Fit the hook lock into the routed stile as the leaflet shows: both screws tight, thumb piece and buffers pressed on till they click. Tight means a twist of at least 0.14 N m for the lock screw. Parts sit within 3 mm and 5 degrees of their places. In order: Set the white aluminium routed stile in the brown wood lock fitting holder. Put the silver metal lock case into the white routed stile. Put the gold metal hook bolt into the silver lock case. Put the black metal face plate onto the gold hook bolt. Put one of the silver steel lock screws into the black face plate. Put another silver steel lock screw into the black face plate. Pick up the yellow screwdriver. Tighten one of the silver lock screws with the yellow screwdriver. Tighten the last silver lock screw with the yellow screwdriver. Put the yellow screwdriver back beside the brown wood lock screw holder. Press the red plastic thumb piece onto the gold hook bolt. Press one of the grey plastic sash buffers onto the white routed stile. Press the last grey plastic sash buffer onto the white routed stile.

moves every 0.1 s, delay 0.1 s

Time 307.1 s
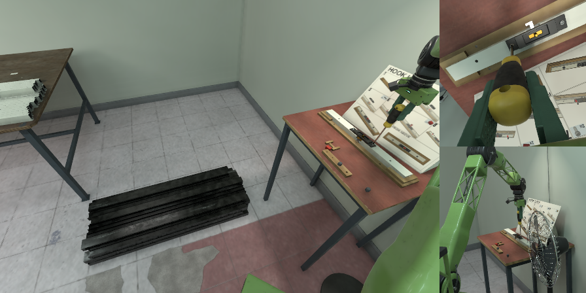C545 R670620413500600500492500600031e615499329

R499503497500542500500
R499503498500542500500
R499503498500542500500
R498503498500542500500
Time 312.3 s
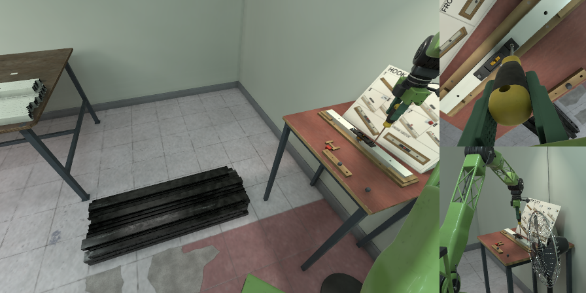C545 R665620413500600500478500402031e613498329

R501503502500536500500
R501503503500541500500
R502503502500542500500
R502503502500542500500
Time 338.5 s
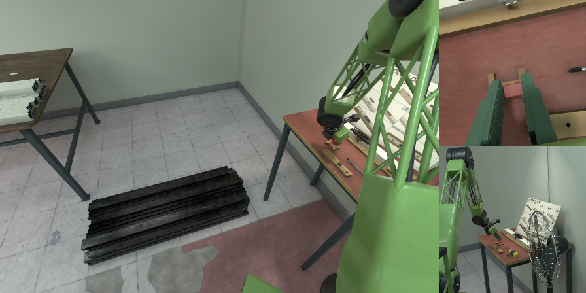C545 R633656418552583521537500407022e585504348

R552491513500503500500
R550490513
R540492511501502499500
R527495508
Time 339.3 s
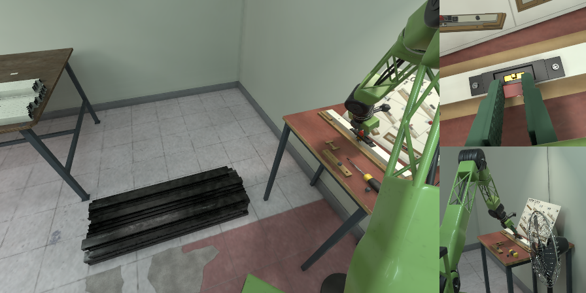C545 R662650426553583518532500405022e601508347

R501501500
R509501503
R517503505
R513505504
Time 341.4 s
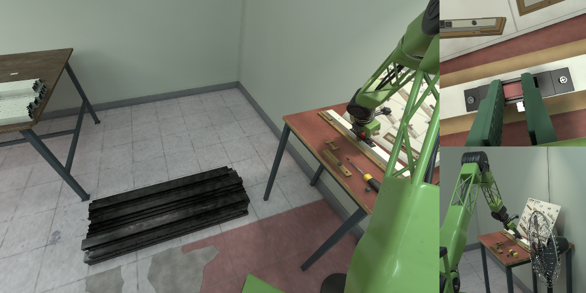C545 R667655427553582519532501405022e605512350

R500499501
R500498501
R500497500
R500498500
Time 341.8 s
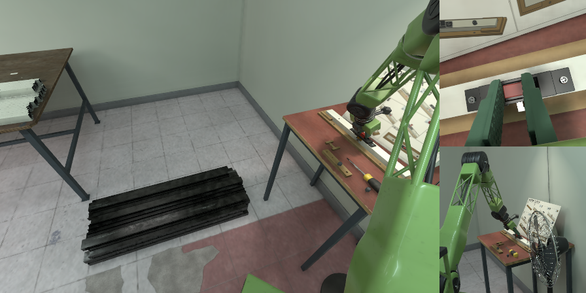C545 R666654427553583518532500405022e605511350

hold
hold
R500499500
R500500500500500500510
R500501500500500500507
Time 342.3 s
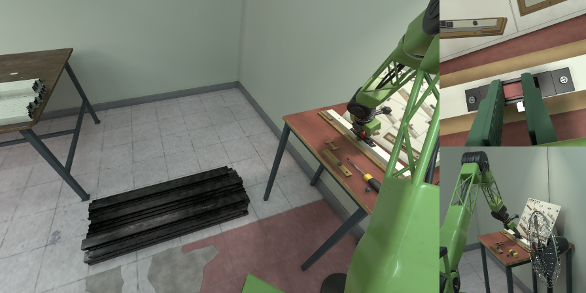C545 R667654427553583518532500405026e605511350

hold
hold
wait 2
R500497500
R499493499
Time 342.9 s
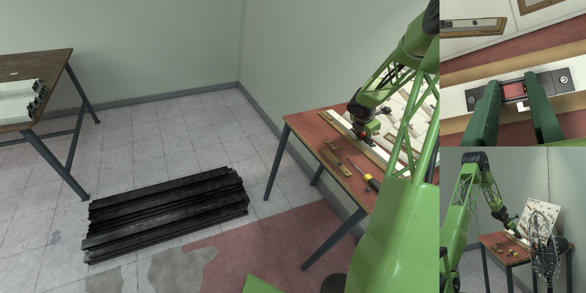C545 R666655427553583518532500405029e605511350

R496490496500501500500
R490490491500503501494
R479493483500505502500
R469495475500508502500
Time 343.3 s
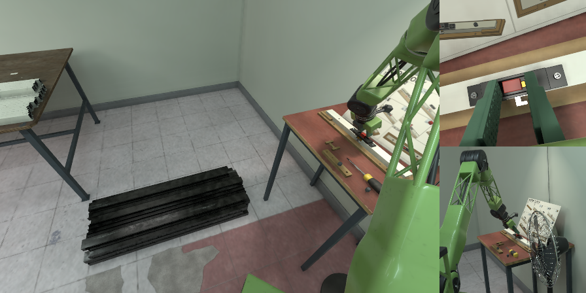C545 R664651426553583517531501405026e603509347

R461497468499510502500
R455500463499511502500
R453501460499511502500
R452501460499511501500
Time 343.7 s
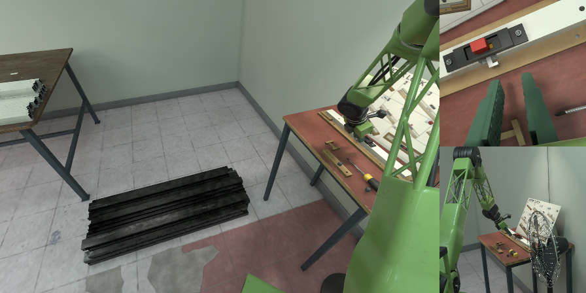C545 R649650412552585510517501402023e593502343

R452501460499511501500
R454501462499511501500
R463500468499509500500
R473501477499506500500
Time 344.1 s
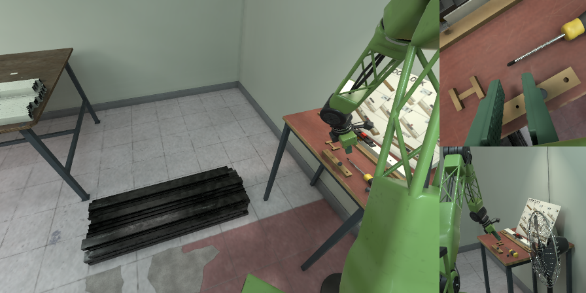C545 R627650394553585501500501400023e579495338

R486501488499503500500
hold
hold
hold
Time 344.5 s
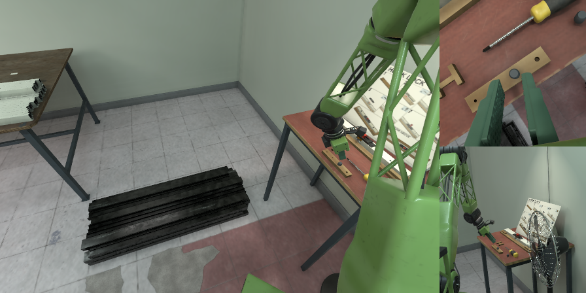C545 R622650389553585498496500400023e577494337

R505507500
R511515500
R516522500
R516524499
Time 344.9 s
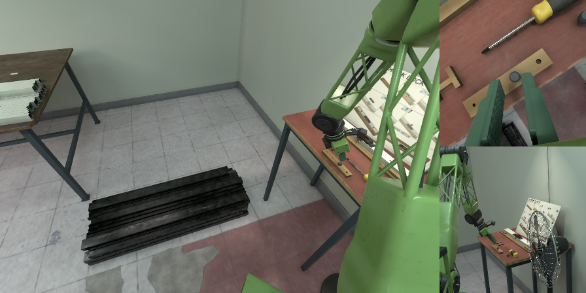C545 R625654389553585498496500400023e581498341

R511521499
R504515500
R500507500
R500503500
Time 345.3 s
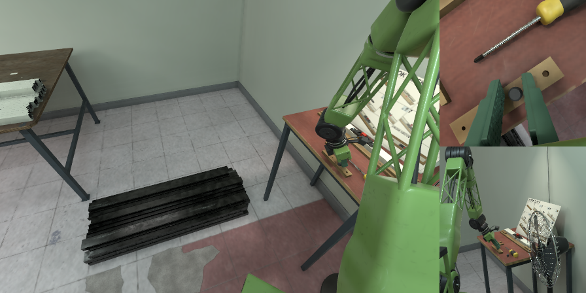C545 R628662389553585498496500400023e584502346

hold
hold
R500500500500500500477
hold
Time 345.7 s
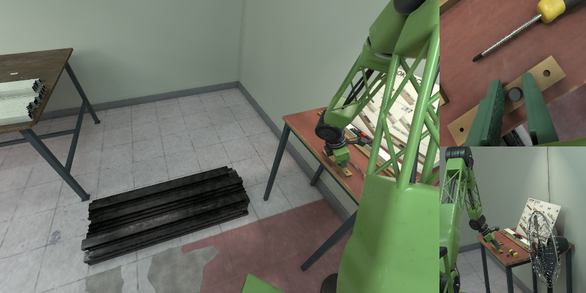C545 R628662389553585498496500400023e584502346

hold
hold
hold
hold
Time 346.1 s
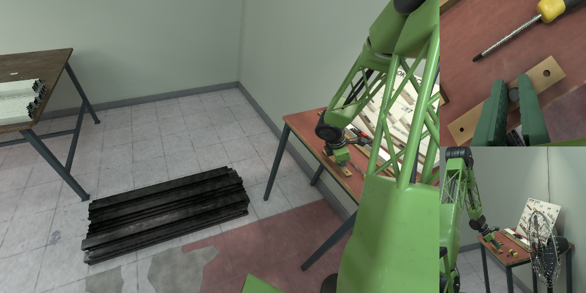C545 R628662389553585498496500400015e584502346

R500495500
R500489501
R502484505500499500500
R504482514500496501500
R509486528500493502500
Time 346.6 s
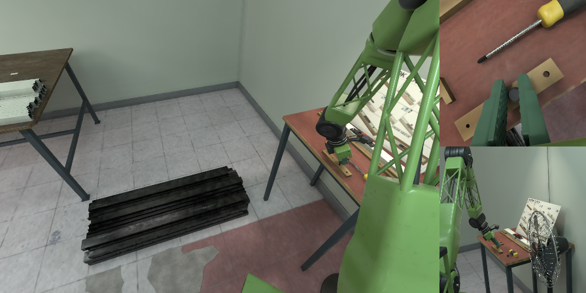C545 R629657390553585499498500400015e583499342

R513491540499490503500
R516497551499486503500
R518498558501484502500
R519500562501483501500
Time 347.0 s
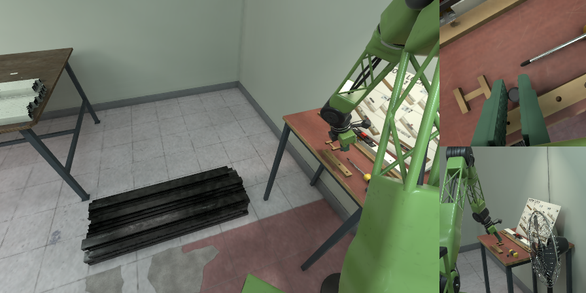C545 R634654406549587504511499401015e586501344

R520500562501482501500
R520499562502482500500
R520499561502482499500
R519500562502481498500
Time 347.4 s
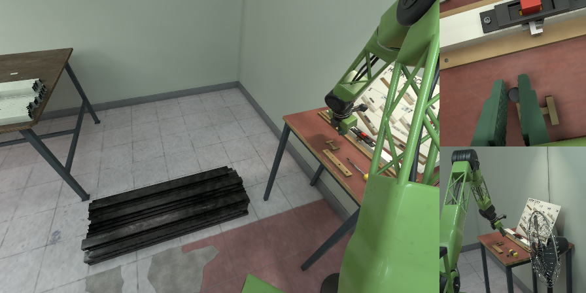C545 R642654432545588517536500407015e592509352

R519499560503481497500
R516499549503485497500
R511499536502489497500
R506499519
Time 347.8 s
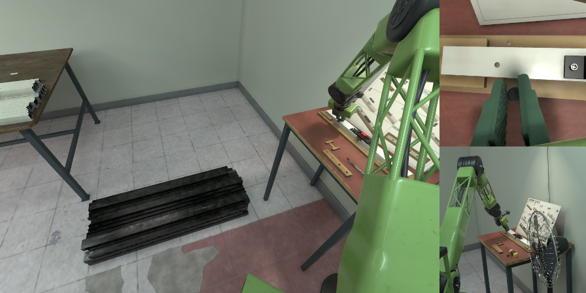C545 R650654459541586531560500420015e598520361

R502499507501498500500
hold
hold
hold
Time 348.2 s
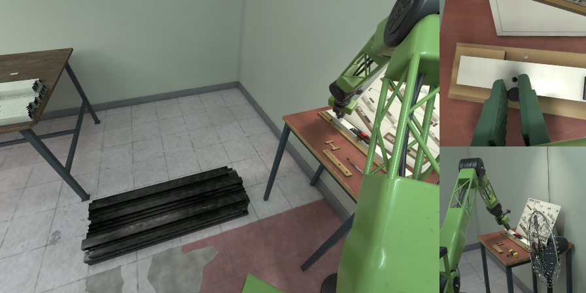C545 R651653462541585533563500422015e598520361

hold
R507502505
R513503509
R510505507
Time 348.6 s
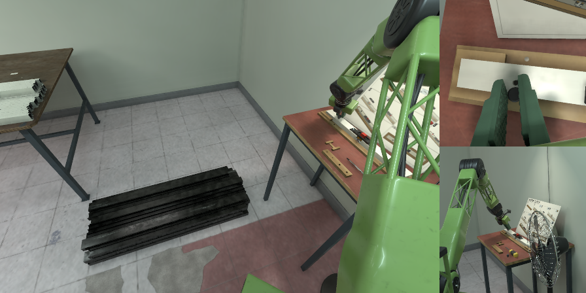C545 R653654463541585533563500422015e599521362

R503505502
R500504501
R501504500
R500503500
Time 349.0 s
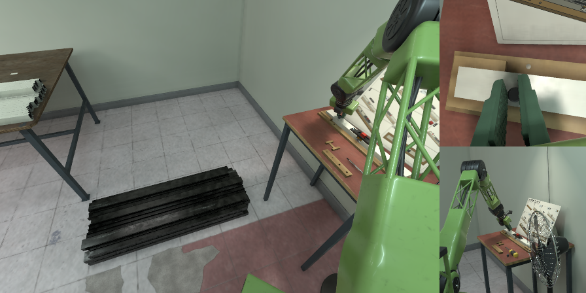C545 R654656465541585533563500422015e600524363

R500502500
hold
hold
R500503500
R500506500
